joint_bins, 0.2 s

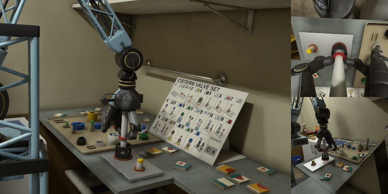R joints 47 19 -34 129 18 36 -102, 174 -467 91, 0 0 -100, 99 15 0, 28, tips 0 -29 158, 30 105 172, 0 23 160, -30 100 174. Torso joints 500. Base. Camera -818 -86 447, 89 -41 -19, -40 -91 6

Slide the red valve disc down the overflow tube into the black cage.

128 128 128 128 128 127 128 22 128 128 128 128 128 128 128 128 128 128 128 128 128 128 128 128
